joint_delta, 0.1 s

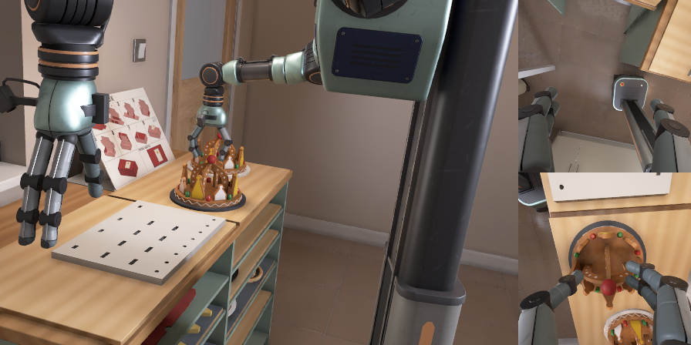R joints -3 57 75 59 -79 0, 388 -601 163, 0 0 -100, 98 -21 0, 59, tips 0 -39 146, 12 38 147, -12 38 147. L joints -33 137 127 -73 37 -47, 387 343 344, 0 0 -100, 0 -100 0, 126, tips 0 75 145, 12 -74 147, -12 -74 147. Torso joints 896. Base. Camera 144 881 573, 6 -96 -29, -99 -9 10

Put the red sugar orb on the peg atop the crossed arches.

R471494614485468597501t500500500i500500500 L500500499501500499500 B500500500
